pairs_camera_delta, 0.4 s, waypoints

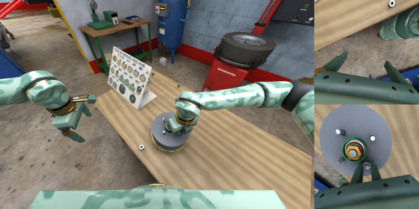R 103 132 496, 0 65 76, 93 -29 24, 20. L -302 91 439, 0 64 77, 16 76 -63, 110. Base. Head 0 50. Camera 585, 0 -64 -77

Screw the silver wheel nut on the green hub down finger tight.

R: position x=-1 y=+0 z=-1 rotation rx=+0.0 ry=+0.2 rz=+0.8 grip=+15 | L: position x=+0 y=+0 z=+0 | base forward=+0 left=+0 turn_left=+0.0
